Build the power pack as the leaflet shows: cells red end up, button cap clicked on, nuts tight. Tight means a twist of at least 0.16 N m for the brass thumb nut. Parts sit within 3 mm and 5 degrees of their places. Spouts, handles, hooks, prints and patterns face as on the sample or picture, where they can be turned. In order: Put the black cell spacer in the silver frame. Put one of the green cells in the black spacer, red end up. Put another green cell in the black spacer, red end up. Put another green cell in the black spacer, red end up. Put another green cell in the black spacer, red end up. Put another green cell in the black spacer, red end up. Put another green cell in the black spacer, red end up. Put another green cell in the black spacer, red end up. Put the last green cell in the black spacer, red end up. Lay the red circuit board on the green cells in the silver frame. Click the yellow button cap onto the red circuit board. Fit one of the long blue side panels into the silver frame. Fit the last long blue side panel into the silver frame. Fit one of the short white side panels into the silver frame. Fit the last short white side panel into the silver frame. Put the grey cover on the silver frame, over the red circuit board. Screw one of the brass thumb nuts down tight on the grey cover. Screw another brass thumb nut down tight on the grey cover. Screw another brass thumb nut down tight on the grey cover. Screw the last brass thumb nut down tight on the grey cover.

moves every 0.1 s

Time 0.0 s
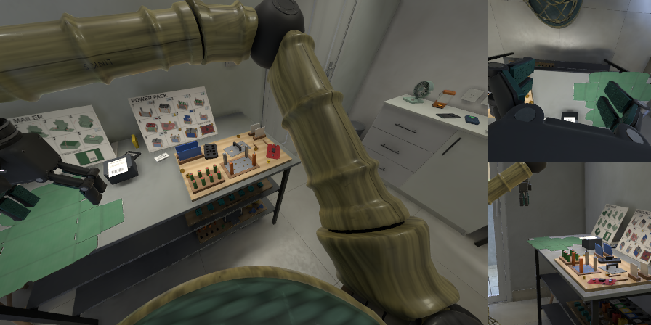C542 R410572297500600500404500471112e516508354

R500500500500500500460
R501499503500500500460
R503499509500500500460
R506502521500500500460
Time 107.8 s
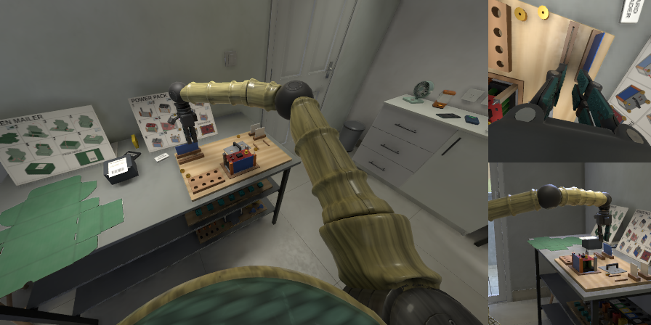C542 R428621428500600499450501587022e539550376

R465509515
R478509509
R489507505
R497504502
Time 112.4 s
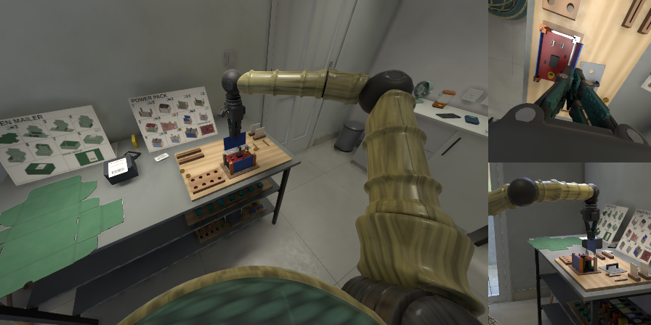C542 R489606417499600500450500587002e597541367

hold
R500502500
R500506500
R500508500
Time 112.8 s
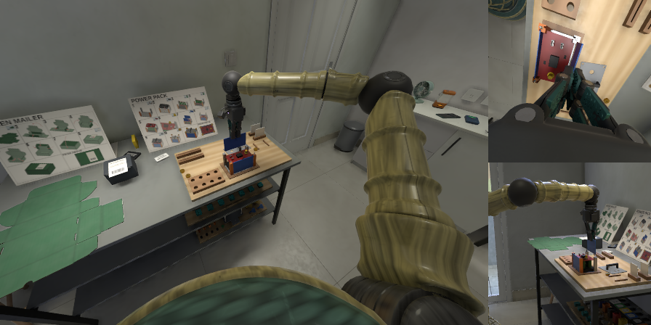C542 R489608417499600500450500587002e598541367

R500508500
R500505499
R500503499
hold
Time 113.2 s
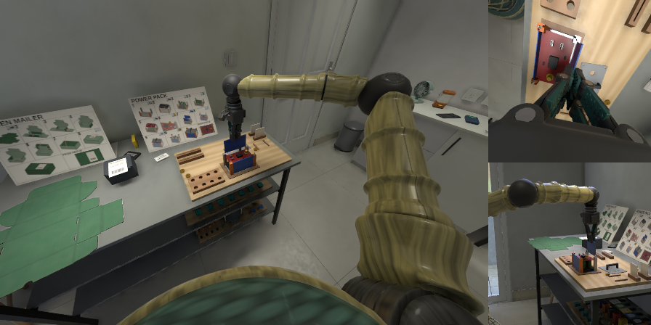C542 R489610417499600500450500587002e598542367

R500501500
R499501500
R499501500
hold
hold
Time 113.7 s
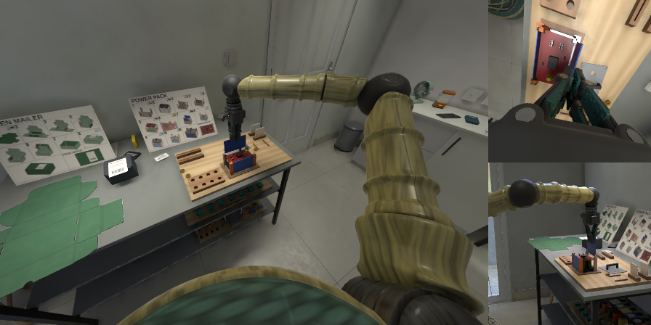C542 R489611417500600500451500587002e597542367

R500500499500500500500
hold
R500501500
R500507500
R499514500
R499522500
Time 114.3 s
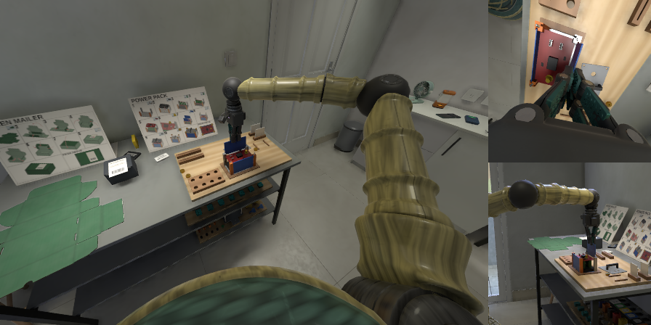C542 R489614417500600500451500587002e597544368

R500526500
R500528500
R500526500
R499521499
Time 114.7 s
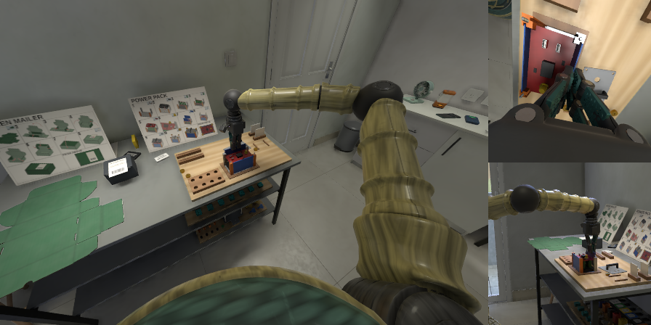C542 R489626417500600500450500587002e597548369

R499513500
R500506500
R500501500
hold
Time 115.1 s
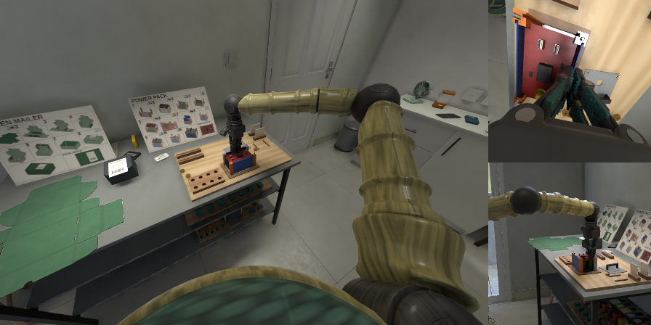C542 R489629417499600500451500587002e597550369

hold
R500500500500500500510
R500500500500500500503
hold
hold
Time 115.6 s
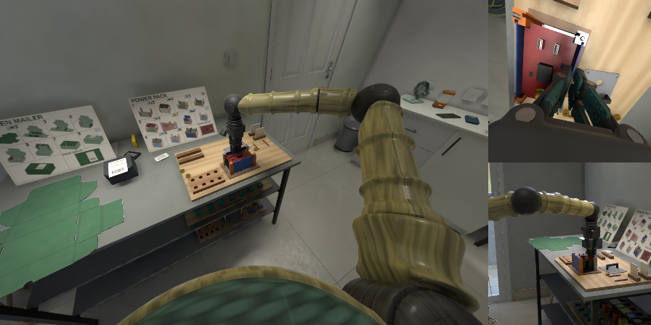C542 R489629417499600500451500587008e597550369

hold
hold
hold
R499492499
R500483501500500500514
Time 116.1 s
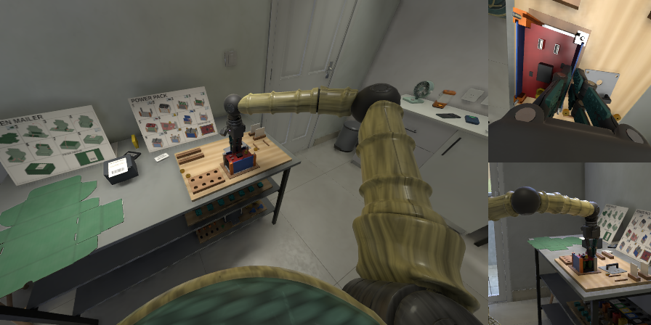C543 R489628417499600499451500587008e597549369

R504478507e502495498
R510478516e503497498
R518483528
R524487538
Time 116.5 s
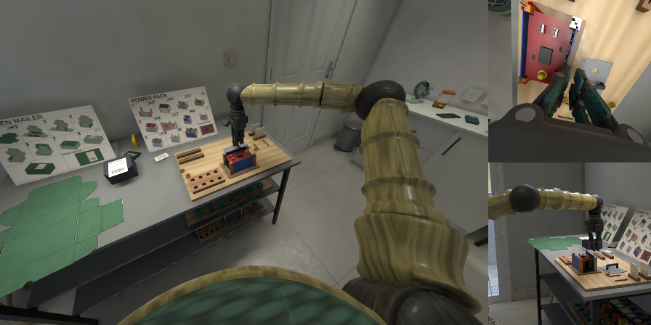C542 R493619424499600500451500587018e598547368

R527492542
R528496543
R527499543
R527501542
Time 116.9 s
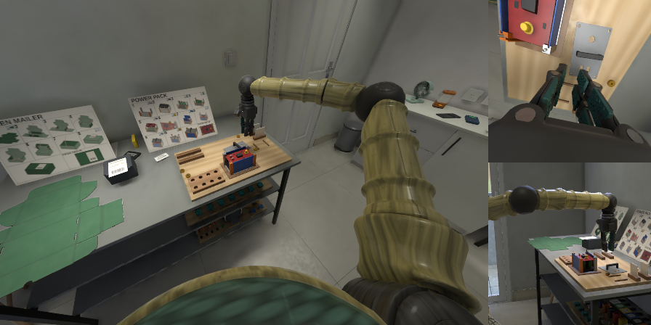C542 R505617443499600499451500587022e598549368

R527502542
R527504543
R526507543
R525509541
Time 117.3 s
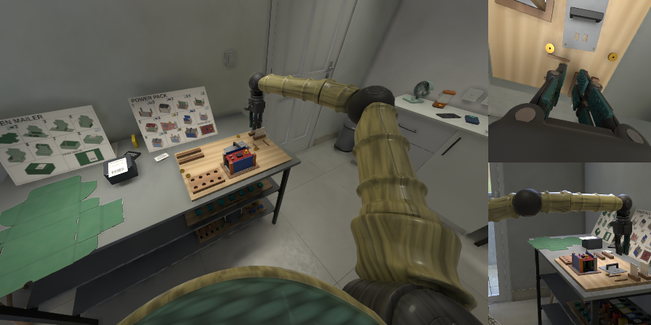C542 R516619462499600499451500587022e594552371

R521510534
R516511526
R509509516
R504507508
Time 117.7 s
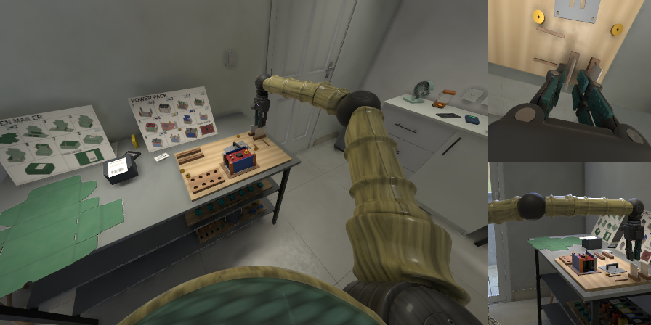C543 R524623473499600499451500587022e589556373

R501504503
hold
hold
hold
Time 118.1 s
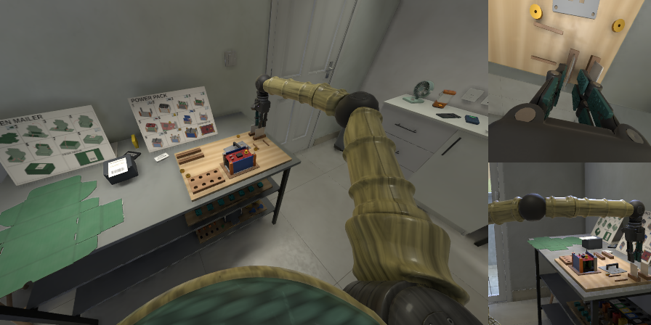C542 R524624474500600500451500587022e589557373

hold
hold
R499505499
R499511499
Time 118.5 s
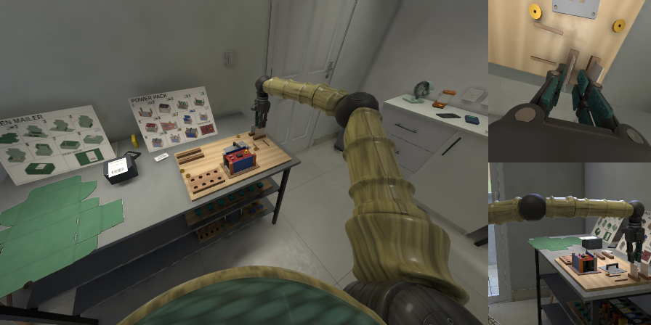C542 R524626474500600500451500587022e589557373

R499514499
R499513500
hold
R500502499
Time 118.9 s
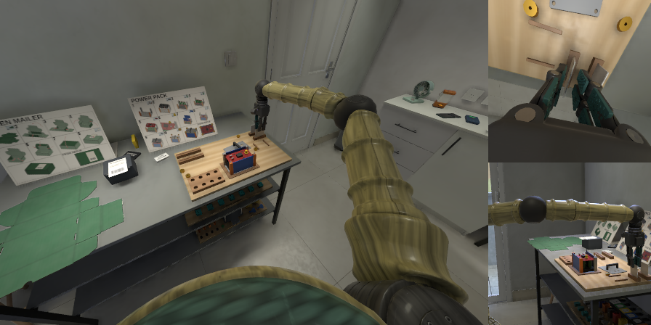C543 R524630474500600500451500587022e588559374

hold
R500499500501500500478
hold
hold
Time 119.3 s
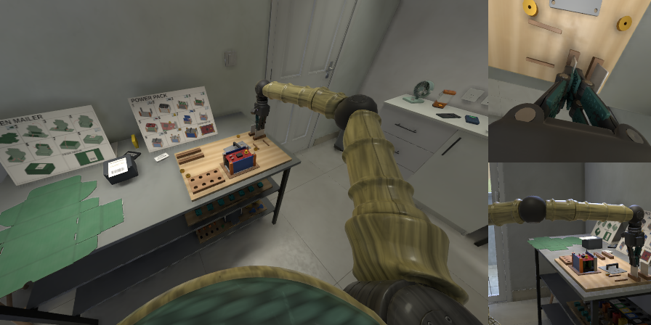C542 R524630474500600501450499587002e589559373

R499500499
hold
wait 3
R500496499
R500492499
